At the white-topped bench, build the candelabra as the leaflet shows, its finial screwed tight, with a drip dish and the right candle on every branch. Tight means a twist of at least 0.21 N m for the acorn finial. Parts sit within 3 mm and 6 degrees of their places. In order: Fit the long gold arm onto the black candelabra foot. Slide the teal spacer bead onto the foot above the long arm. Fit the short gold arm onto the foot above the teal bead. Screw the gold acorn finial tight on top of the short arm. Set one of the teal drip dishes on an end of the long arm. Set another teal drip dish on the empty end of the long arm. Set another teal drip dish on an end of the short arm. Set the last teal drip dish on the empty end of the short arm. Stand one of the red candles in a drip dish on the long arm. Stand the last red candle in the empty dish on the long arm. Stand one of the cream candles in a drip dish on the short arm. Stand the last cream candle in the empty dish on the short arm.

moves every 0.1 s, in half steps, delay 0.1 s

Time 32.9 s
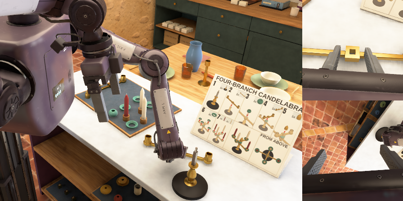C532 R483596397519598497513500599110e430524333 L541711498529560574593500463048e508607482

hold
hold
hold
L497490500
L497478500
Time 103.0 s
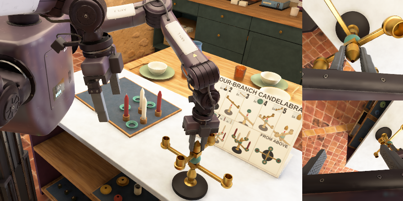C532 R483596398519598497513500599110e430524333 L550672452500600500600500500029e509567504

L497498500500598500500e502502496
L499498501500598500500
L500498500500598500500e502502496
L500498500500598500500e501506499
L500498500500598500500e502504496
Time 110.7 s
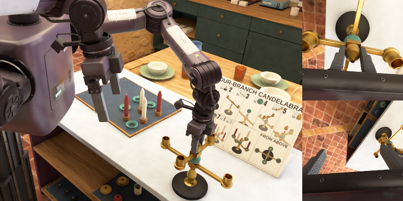C532 R483596398519598497513500599110e430524333 L550672452500600500572500569029e510571506

L497498500500600500500e499476482
L497498500500600500500
L497498500500598500500e501490486
L497498500500598500500
L499498499500598500500e502502496
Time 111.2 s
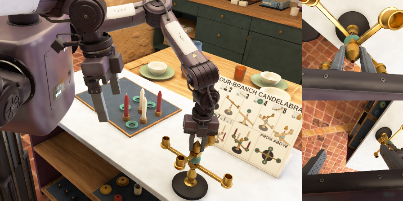C532 R483596398519598497513500599110e430524333 L550672452500600500598500481029e509566503

L499498499500598500500e503508497
L499498499500598500500e502504496
L499498499500598500500
L499498499500600500500e500498494
L499498499500600500500e501508501
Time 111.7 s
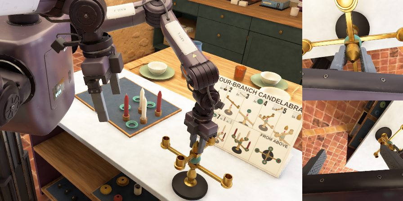C532 R483596398519598497513500599110e430524333 L550672452500600500541500409029e509566503

L499498499500598500500
L499498499500598500500e502504496
L499498499500598500500e501508501
L499498499500598500500e502504496
L499498499500598500500e502504496
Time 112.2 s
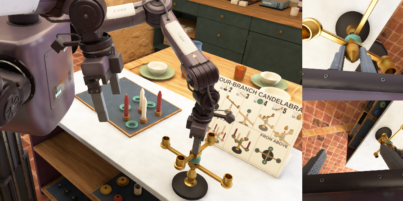C532 R483596398519598497513500599110e430524333 L550672452500600500449500414029e509567503

L499498499500598500500
L499498499500598500500e502504496
L499498499500598500500e501508501
L499498499499598501500e502504496
L499498499499600501500e502502496
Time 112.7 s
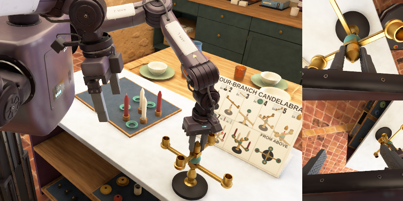C532 R483596398519598497513500599110e430524333 L550672452500600500400500492029e509567503

L499498499500600500500e502502496
L499498499500598500500
L499498499499586501500
L499498499500570500500
L499498499500542500500
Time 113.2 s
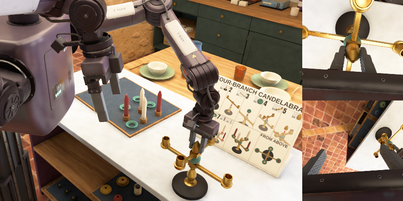C532 R483596398519598497513500599110e430524333 L550672452500600500431500572029e509564501

L499498499500516500500
hold
hold
L497498500500498500512
hold
hold
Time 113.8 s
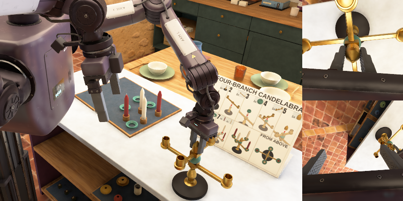C532 R483596398519598497513500599110e430524333 L550672452500600500441500581029e509563501

L497498500
L497498500500490500500
L497498503500464500500
L497500503500438500500
L499500501500416500500
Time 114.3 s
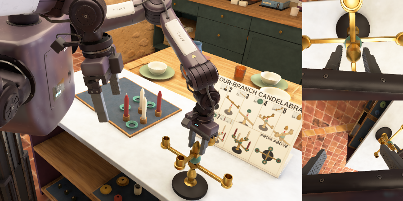C532 R483596397519598497513500599110e430524333 L550672451500600500427500568041e509565502

L499498501500406500500
L499498501500402500500
L497500500500400500500
L497500500500400500500
L497498503500402500500e501516504
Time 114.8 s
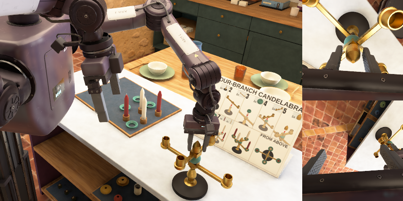C532 R483596398519598497513500599110e430524333 L550672451500600500400499492041e510571506

L499498501501402499500
L497498500501402499500
L497500500500400500500
L499498501500400500500e501508499
L499498501500402500500e502498493
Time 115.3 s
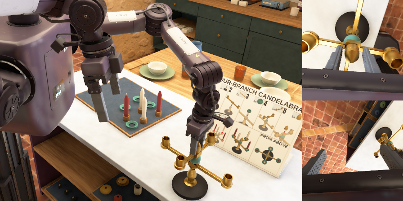C532 R483596398519598497513500599110e430524333 L550672451500600500458500409041e510577508

L497498500500402500500e502498493
L496500498500402500500e502502493
L497498500500402500500e500496497
L499498501500400500500
L499498501500400500500e502502493
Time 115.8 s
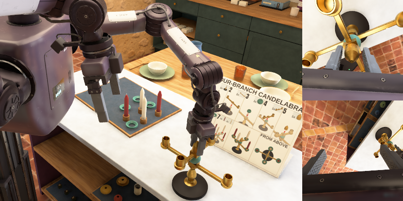C532 R483596398519598497513500599110e430524333 L551672451500600500550500413041e510577508

L496500501500400500500e502500493
L497498500501402499500e502500493
L497500503500402500500
L497498500500402500500e502500493
L499498501500402500500
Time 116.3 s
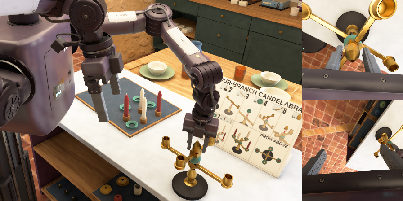C532 R483596398519598497513500599110e430524333 L550672452500600500600500491041e510577508

L497498500500400500500e502496490
L497500503500400500500
L497496500500402500500e502500493
L497498500500400500500e502502493
L500498500500406500500e502496490
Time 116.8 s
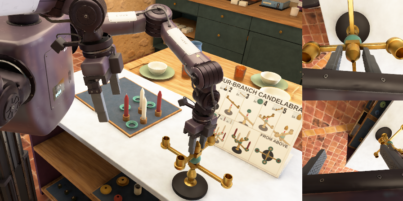C532 R483596398519598497513500599110e430524332 L550672452500600500564500576041e510577507

L497500503500420500500
L497498500499442499500e500502500
L496500501500472500500
hold
L497498500500500500500
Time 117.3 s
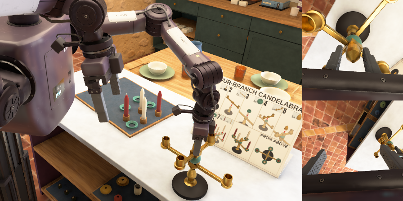C532 R483596398519598497513500599110e430524333 L550672452500600500516500599041e510576507

L497498500500500500460
hold
hold
L499500501
hold
hold
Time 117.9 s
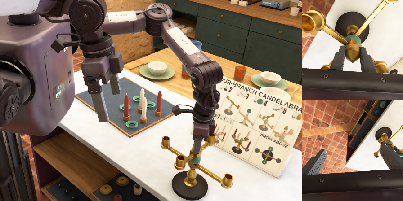C532 R483596398519598497513500599110e430524333 L550672452500600501516499599029e510576507

L499500499499512499500
L499500499499538499500
L499500499500562500500
L497500500500584500500
L497500500500598500500e499476490
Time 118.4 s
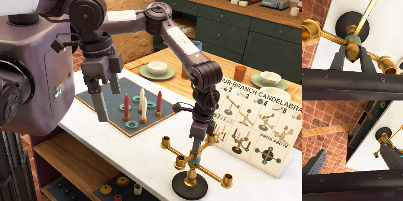C532 R483596398519598497513500599110e430524333 L550672452500600501549500587029e510574507

L499500499500600500500
L499500499500600500500
L499500499500602500500
L499500499500602500500
L499500499500600500500
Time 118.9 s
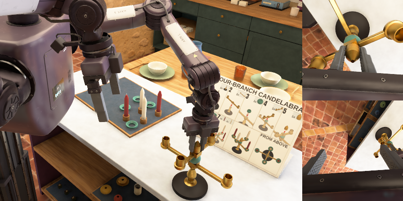C532 R483596398519598497513500599110e430524333 L550672452500600500600500508029e509568504

L499500499500600500500e500496494
L499500499500602500500
L499500499500602500500e501506499
L499500499500600500500
L499498499500600500500e501504499
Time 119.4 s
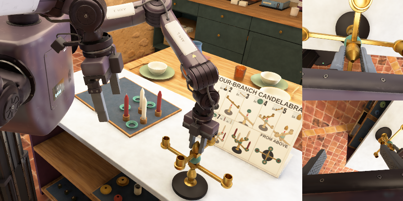C532 R483596398519598497513500599110e430524333 L550672452500600500562500422029e509566503

L499498499500600500500
L499498499499602501500e502504496
L499498499500602500500e501506499
L499498499500600500500
L499498499500600500500e502504496
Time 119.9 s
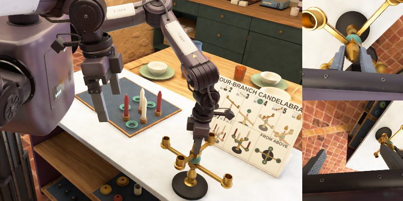C532 R483596398519598497513500599110e430524333 L550672452500600500479500402029e509567503

L499498499499600499500
L499498499499602499500e501504499
L499498499500602500500e503510497
L497498500500602500500e502504496
L496498501499596501500e501506499
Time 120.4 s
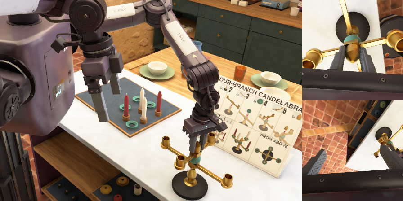C532 R483596398519598497513500599110e430524333 L550672451500600500404500471029e509567503

L497498503500582500500
L497500503500562500500
L499498501500532500500
hold
hold
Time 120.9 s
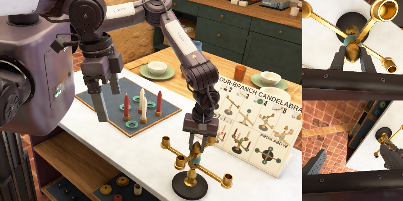C532 R483596398519598497513500599110e430524333 L550672451500600500403500526029e509565503

L499498501500536500500e503512500
L499498501500574500500
L499500501500584500500
L499500501500580500500
L499498501500550500500
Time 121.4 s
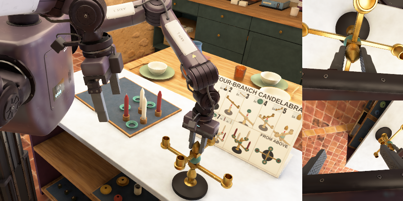C532 R483596398519598497513500599110e430524333 L550672452500600500423500564029e509565502

hold
L499498499500504500500
hold
L497498500500504500500
L497498500500520500500
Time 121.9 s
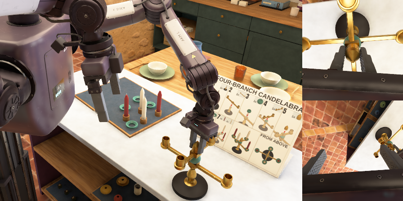C532 R483596398519598497513500599110e430524333 L550672452499600500439500579029e509563501

L497498500500534500500
L499498499500526500500
hold
hold
L499498499500500500512
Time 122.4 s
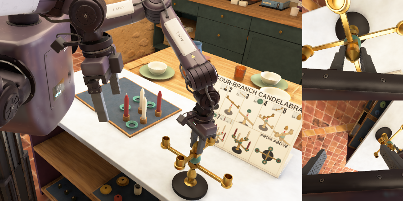C532 R483596398519598497513500599110e430524333 L550672452499600500454500589029e508562500

hold
hold
hold
hold
L497500503
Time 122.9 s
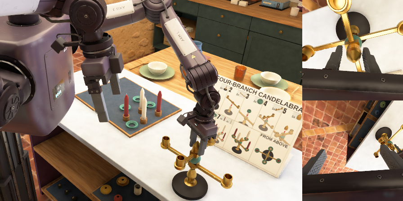C532 R483596397519598497513500599110e430524333 L551672451499600500454500589041e508562500

hold
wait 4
L497498503
L496498504
hold
hold
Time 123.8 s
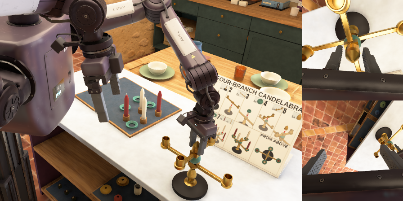C532 R483596398519598497513500599110e430524333 L550672452499600500454500589041e508562500

hold
L497498500500500500460
hold
hold
L499500501
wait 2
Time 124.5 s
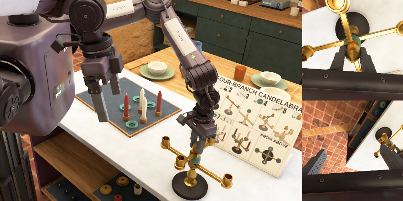C532 R483596397519598497513500599110e430524333 L550672452499600500454500589028e508562500

hold
hold
hold
hold
hold
L499498501500500500516
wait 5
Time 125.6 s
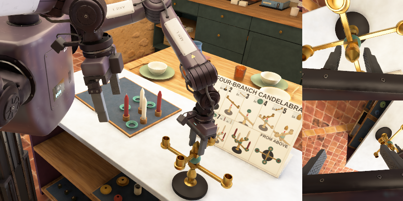C532 R483596398519598497513500599110e430524333 L550672452499600500454500589044e508562500

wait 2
L497500500500474500500
L497500500500430500500
L497498503500400500500
L497498503500392500500
L497500500501390499500
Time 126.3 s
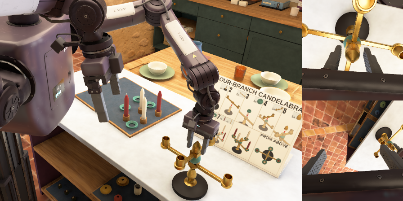C532 R483596398519598497513500599110e430524333 L550672452499600500413500550044e509565503

L499500501501416499500
L499498501500462500500
L497498500
hold
L497498500500500500500
